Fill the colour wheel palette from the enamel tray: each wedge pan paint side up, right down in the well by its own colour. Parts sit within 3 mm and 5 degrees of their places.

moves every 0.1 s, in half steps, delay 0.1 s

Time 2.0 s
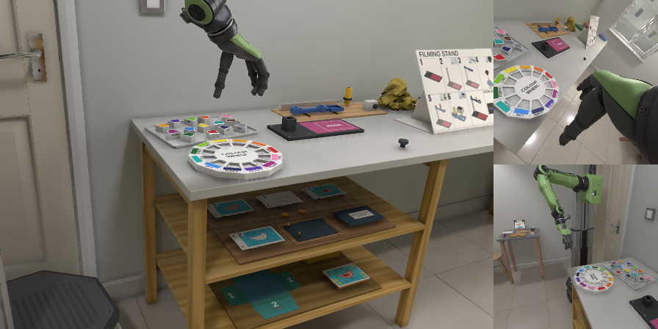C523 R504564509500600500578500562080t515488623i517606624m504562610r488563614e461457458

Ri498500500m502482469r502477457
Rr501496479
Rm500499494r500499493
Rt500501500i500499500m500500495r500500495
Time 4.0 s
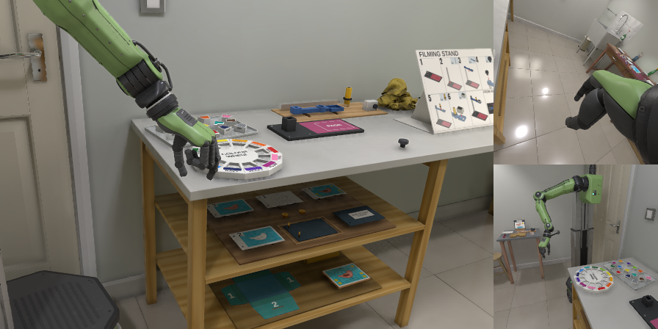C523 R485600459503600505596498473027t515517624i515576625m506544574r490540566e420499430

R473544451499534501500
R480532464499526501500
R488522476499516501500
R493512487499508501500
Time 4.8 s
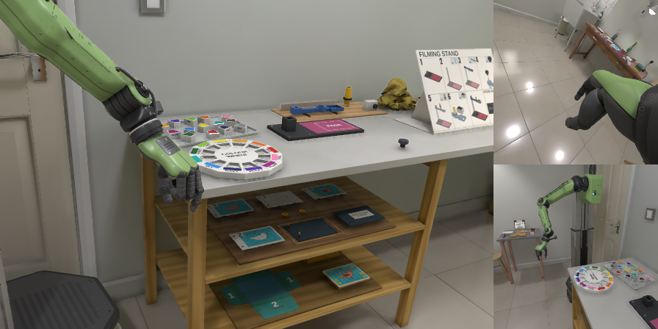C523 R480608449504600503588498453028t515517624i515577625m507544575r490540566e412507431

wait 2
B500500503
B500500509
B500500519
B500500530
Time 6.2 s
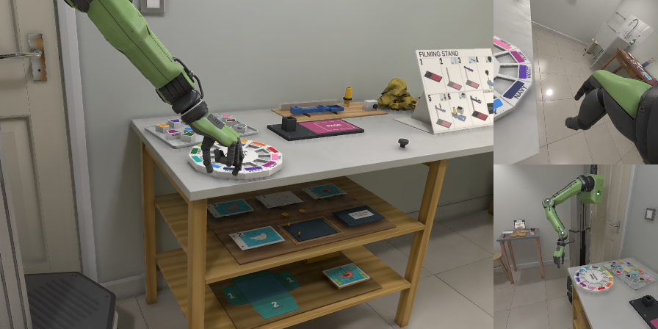C523 R499608503502600504599498490028t515517624i515577625m507544575r490540566e442508461

R499498501 B500500583
B500500584
B500500583
B500500581
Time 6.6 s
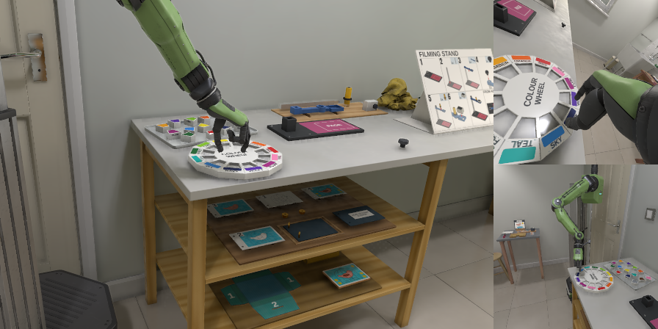C523 R500608540501600505599498514028t515517624i515577625m507544575r490540566e455508485

B500500579
B500500576
B500500570
B500500564
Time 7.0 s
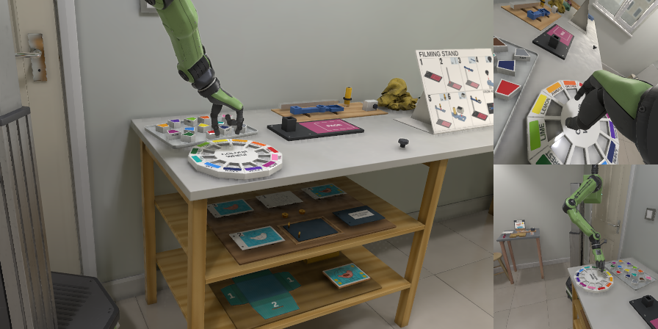C523 R493608573500600505593498536028t515517624i515577625m507544575r490540566e462508510

B500500557
R501500499 B500500549
B500500541
B500500532
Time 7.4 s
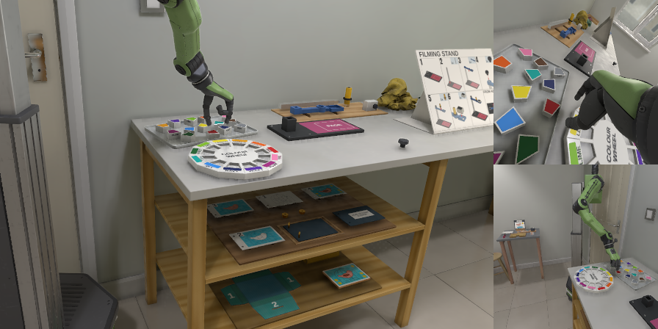C523 R484608596499600505586498551028t515517624i515577625m507544575r490540566e463508527

B500500523
R500498497 B500500513
R502498496500502500500
hold
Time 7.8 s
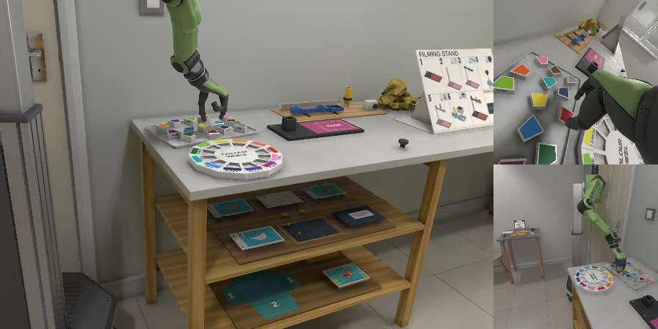C523 R482608600499600504585498553028t515517624i515577625m507544575r490540566e463507532

R500500500
hold
hold
R499526499499502501500
R497548497
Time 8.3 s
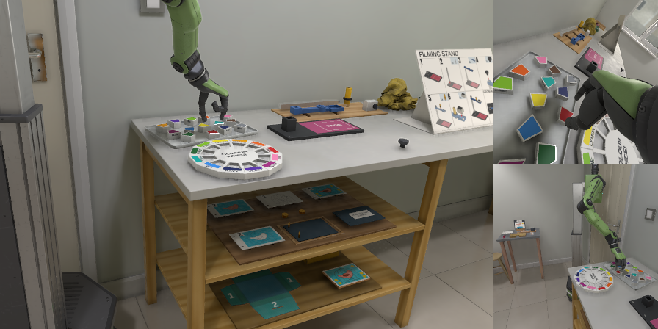C523 R482608600499600504585498553028t515517624i515577625m507544575r490540566e461510531

R497546497497502500500
R499530501
R501522501499502501500
R500520500
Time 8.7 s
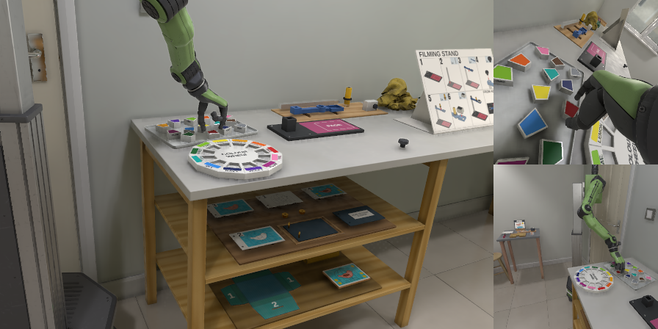C523 R481617599498600503586500551028t515517624i515577625m507544575r490540566e455519531

R500516500
R500512500t500505500i500496500
Rt500511500i500488500
R500502500t500505500i500496500m500500499
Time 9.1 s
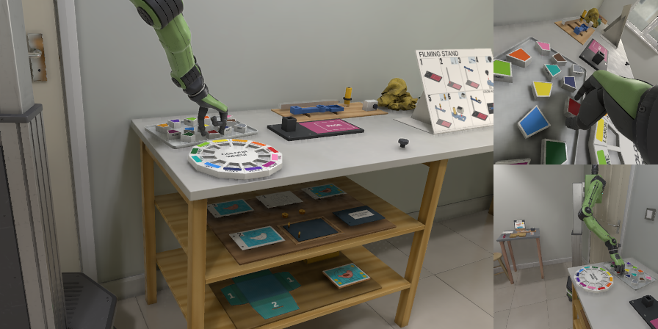C523 R481620599498600503586501551025t515519624i515575625m507544575r490540566e453521532

Ri500498500
Rt500503499i500496499
Rt501509498i501490498m500500498r500500498
Rt501514497i501485497m500500497r500500497
Rt501514497i502486497m500500497
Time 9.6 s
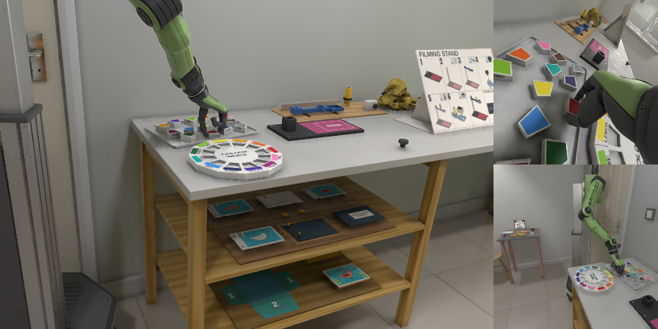C523 R481621599498600502586501551017t515524624i515569625m507544573r490540565e453521532

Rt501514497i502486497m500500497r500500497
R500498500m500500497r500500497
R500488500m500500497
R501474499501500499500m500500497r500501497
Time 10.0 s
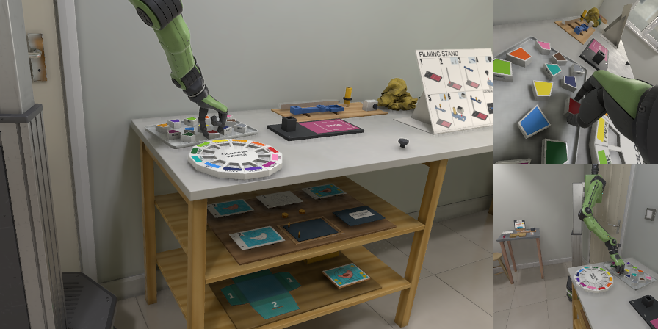C523 R481620599498600503586501551017t515524624i516569625m507544569r490540561e454521531

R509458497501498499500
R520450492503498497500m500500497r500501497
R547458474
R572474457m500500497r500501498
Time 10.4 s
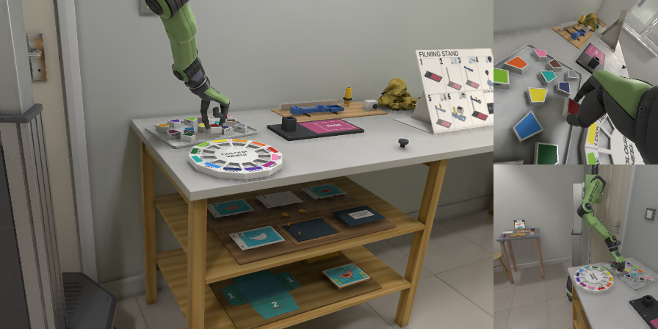C523 R487611597500600504586498552005t516532623i517560624m507544565r490541557e462509531

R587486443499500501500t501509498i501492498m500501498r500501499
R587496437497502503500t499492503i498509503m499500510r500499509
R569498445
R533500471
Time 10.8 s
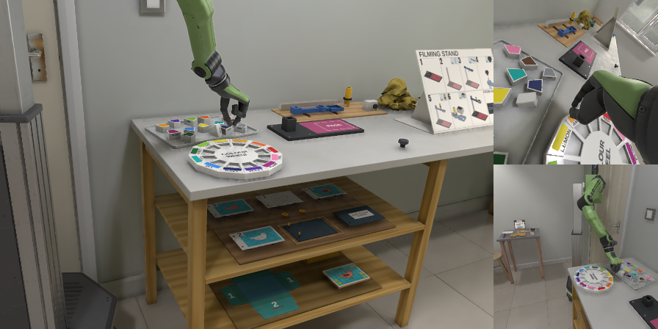C523 R502609586498600503586500551002t516535623i516560624m506543569r490541561e466501532

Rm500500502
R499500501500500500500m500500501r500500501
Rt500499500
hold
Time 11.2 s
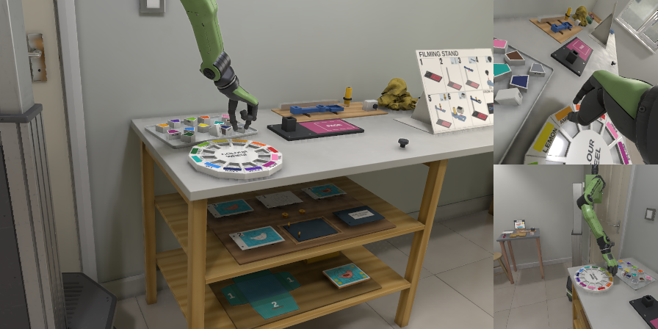C523 R505609584498600503586501551011t515529625i515565626m506543574r490540566e466501532

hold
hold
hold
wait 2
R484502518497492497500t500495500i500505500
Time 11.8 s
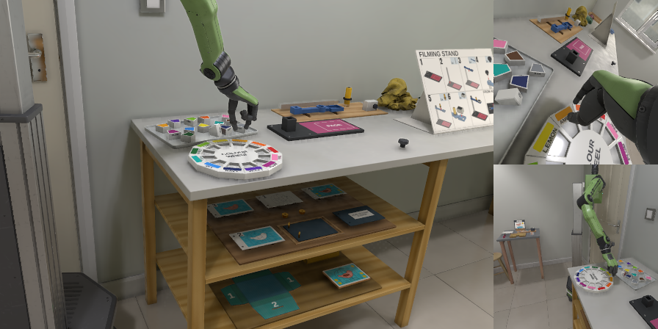C523 R505609584498600503586501551011t515528624i515565626m506543574r490540566e466501532

R468504536495482494500t500489500i500511500
R450502552493474490500
R439502563492470488500
R434502567490466487500
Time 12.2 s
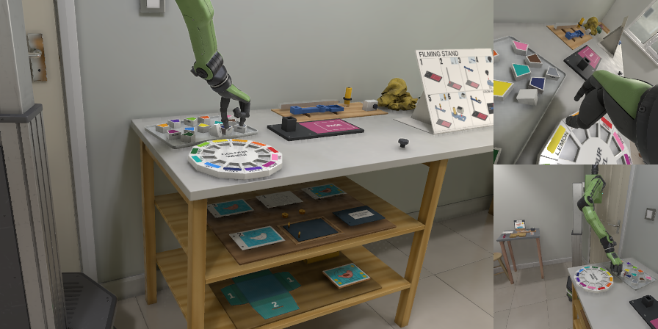C523 R496610594504600498576498565026t515518625i515576626m506544574r490540566e464505533

R436500566490466487500
R436498563492468488500
R436500560492470488500
R439502555492472488500
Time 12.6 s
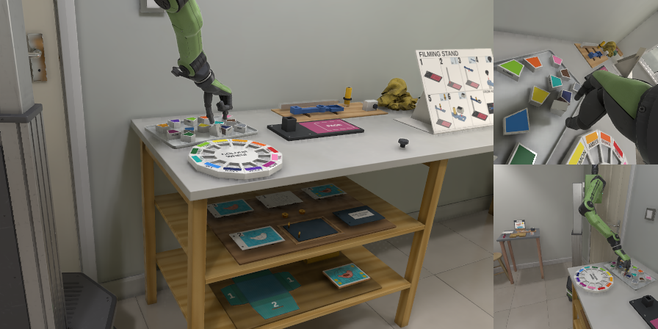C523 R482610607514599494559497581027t515517624i515576626m506544574r490540566e460513535

R441504551492472488500
R452508537493478493500
R467514523496486496500
R481512512499492499500
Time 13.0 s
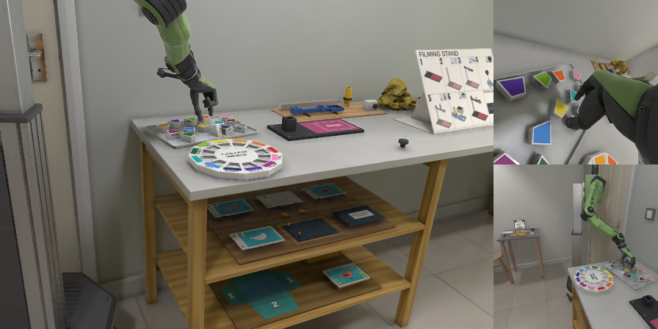C523 R472611615521597491545498589027t515517624i515576626m506544574r490540566e454522536

R491506505
R496502501500498500500
hold
hold
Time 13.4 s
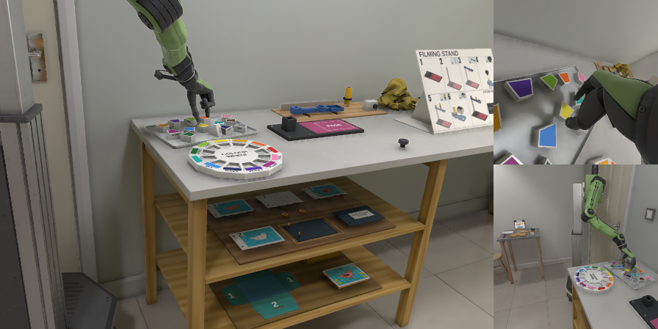C523 R471612616522597491543498590027t515517624i515576626m506544574r490540566e453524537

hold
R503516500
R504530499499502501500
R503532500
R501524501
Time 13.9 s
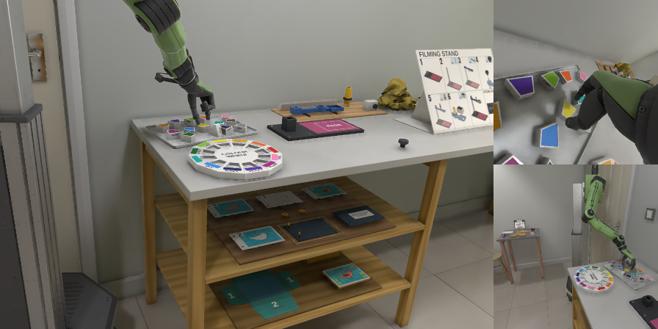C523 R472616616521597491544499590027t515517624i515576626m506544574r490540566e449527538

R500518500
R500512500500502500500t500505500i500495500
Rt500506500i500489500
R500502500500500500500i500492500
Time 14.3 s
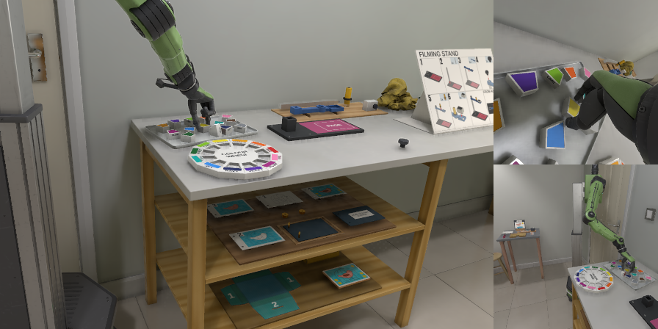C523 R472620616520597490544500590024t515519625i515574626m506544574r490540566e447529539

Rt500505500i500494500
Rt500503499i500497499
Rt501508499i501491498m500500498r500500498
Rt501512497i502486496m500500497r500500497
Rt501514497i502485496m500500497
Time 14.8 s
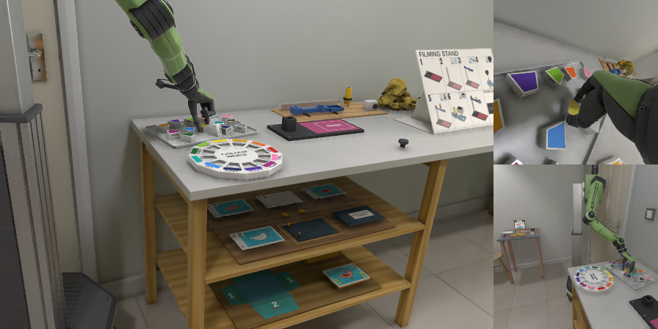C523 R472620616520597490544500590017t515523624i516568625m506544572r490540564e448529539

Rt501515497i501485496m500500497r500500497
R500498500i501485496m500500497r500500497
R500488500m500500497
R500474500501500499500m500500497r500500497
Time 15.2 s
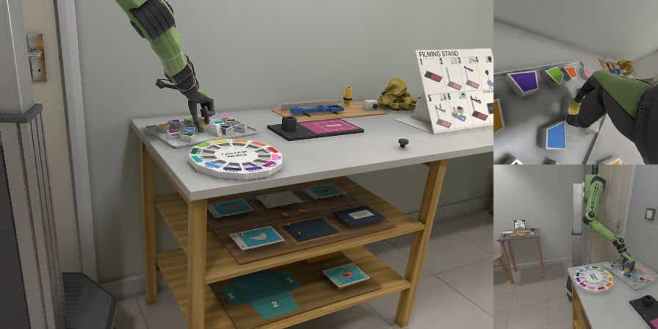C523 R472619616520597490544500590017t515523624i515567625m506544569r490540561e448529538

R497456500
R500446497502498496500m500500497r500501497
R512456483502486496500
R524474470500472500500t501515496m500500497r500501498
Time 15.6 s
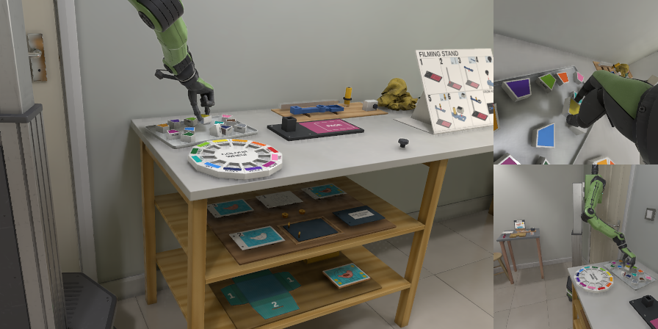C523 R473610615523597492540498591017t515523624i515567625m506544566r490541558e456520536

R529490461499464501500
R531496460498462504500
R532500458497464506500m500501499r500501499
R531498457497464506500
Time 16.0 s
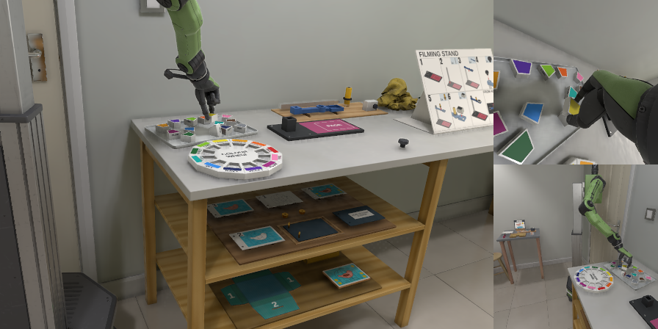C523 R480608606521598497512500599017t515523624i515567625m506544563r490542556e463507534

R530498456497466506500
R528500451497466506500
R527500447497466506500
R526498443497466506500
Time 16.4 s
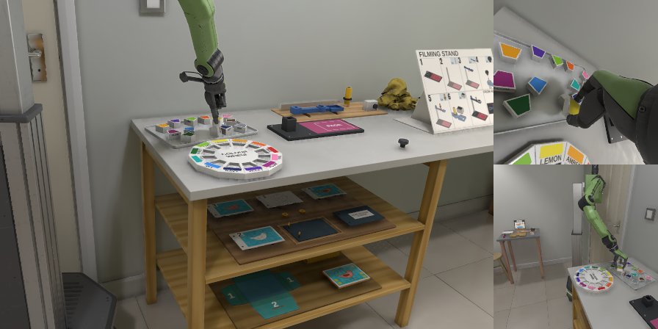C523 R486609597518598500489502599017t515523624i515567625m506545563r490543556e466501534

R524494438498466504500
R523492434500466506500
R522486430500466506500
R519482430501468504500
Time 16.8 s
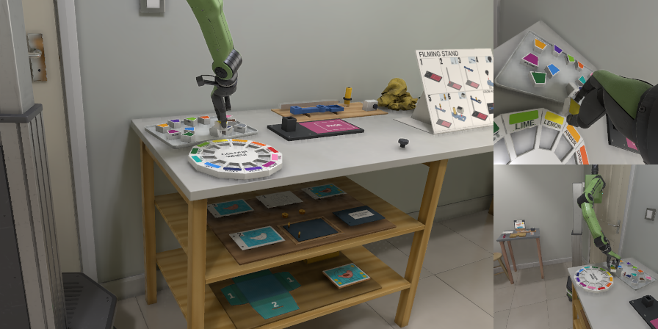C523 R491606581514599504462501593017t515523624i515567625m506545563r490543556e467498532

R514482442501474504500
R510484455501480501500
R505488473501488501500t500515497
R502494487500494500500
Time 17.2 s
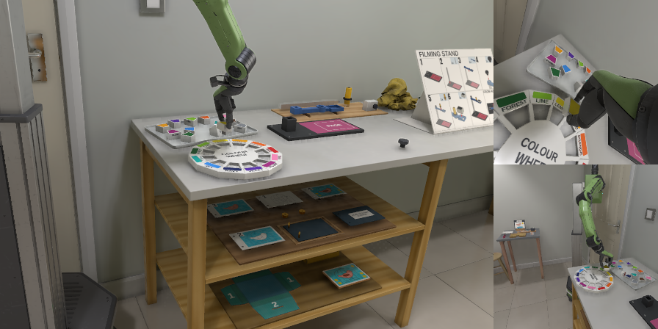C523 R494604573511599507450499587018t515523624i515567625m506545563r490543556e467497531

R500498494
hold
hold
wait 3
R499498501
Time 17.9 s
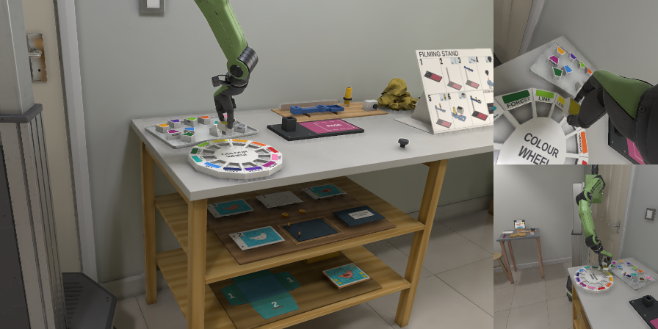C523 R494603573512599507450500587018t514523624i515567625m506545563r490543556e467496531

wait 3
R499504501
R499516501e500518500
R500530500e500532500
R500536500e501538501
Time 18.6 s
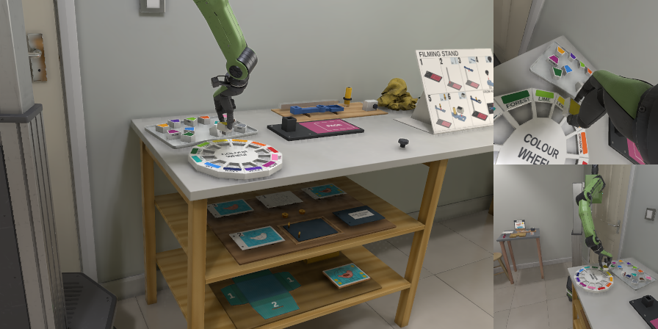C523 R493607573512599507450500587018t514523624i515567625m506545563r490543556e467500531

R501526501e501526501
R500510500
hold
hold
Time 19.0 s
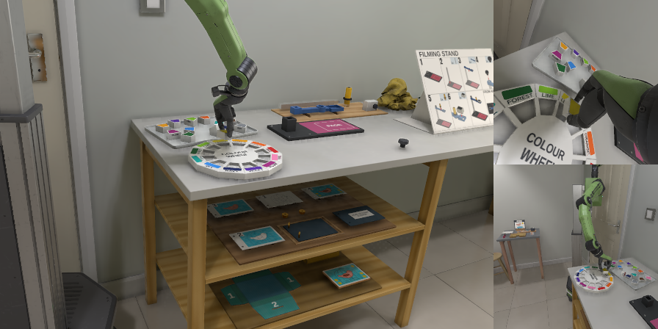C523 R494610573512599507450500587018t514523624i515567625m506545563r490543556e467503531

hold
hold
R499514499503504497500
R496526498504508493500
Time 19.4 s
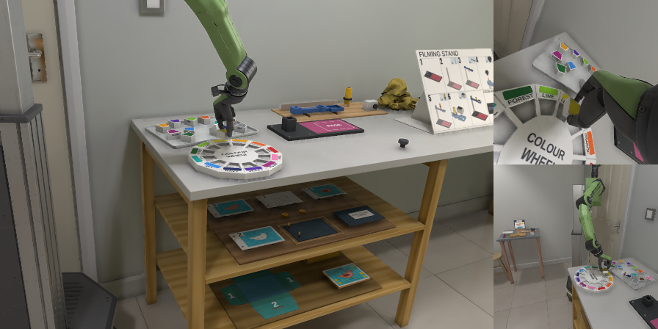C523 R494610573512599507450500587018t514523624i515567625m506545563r490543556e467504530

R496528498503508492500
R496524498503504492500
R497520500504502493500
R499516499503500494500t501511498i502489498
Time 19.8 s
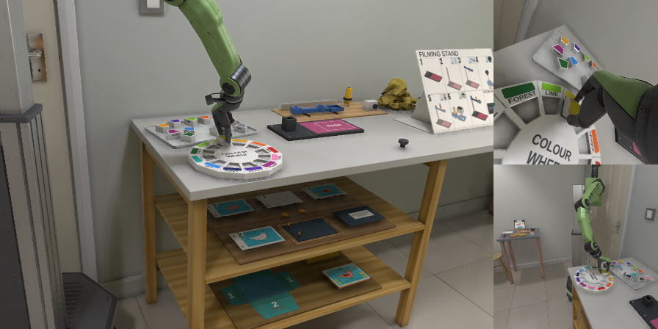C523 R493616573518598509454500589018t514523624i515567625m506545563r490543556e464509527

R500510500502500496500t500504499i500496499
Rt500499500i500501500
Rt500498500i500502500
Rt500497500i500503500
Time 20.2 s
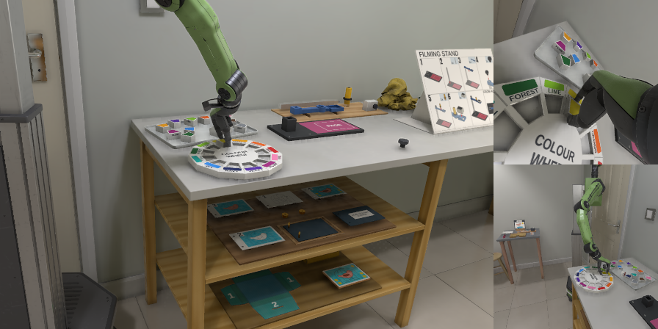C523 R493618573521597511455500589020t514522624i514569626m506545563r490543556e463510527

Rt500496500i500504500
Rt501495500i500506500m500499505r500498504
Rt501497500m500498507r500499505
Rm500498507r500500506
